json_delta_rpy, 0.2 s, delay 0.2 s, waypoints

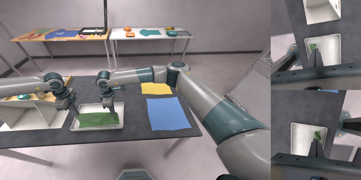R 495 128 114, -6 0 -100, -100 -1 6, 2. L 494 360 114, -6 -1 -100, 100 1 -6, 2. Base. Camera 137 -1 678, 70 -4 -71, -5 -100 0

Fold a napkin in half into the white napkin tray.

{"right": {"position": {"x": 25.0, "y": -1.2, "z": -25.0}, "rotation": {"roll": 0.0, "pitch": 0.5, "yaw": 0.0}}, "left": {"position": {"x": 25.0, "y": -1.2, "z": -25.0}, "rotation": {"roll": 0.1, "pitch": 0.5, "yaw": 0.0}}, "base": {"forward": 0.6, "left": 0.1, "turn_left": 0.0}}
